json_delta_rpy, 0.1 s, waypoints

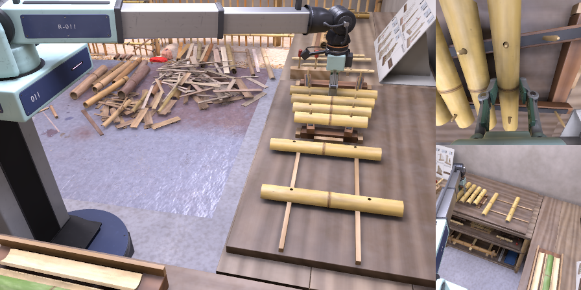R 904 352 75, 0 0 -100, -1 100 0, 41. Camera 889 -838 670, -25 79 -56, 96 26 -6

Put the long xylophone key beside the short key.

{"arm": {"position": {"x": -0.1, "y": -0.3, "z": -1.4}, "rotation": {"roll": 0.2, "pitch": 0.2, "yaw": -0.4}, "grip": 0.53}}
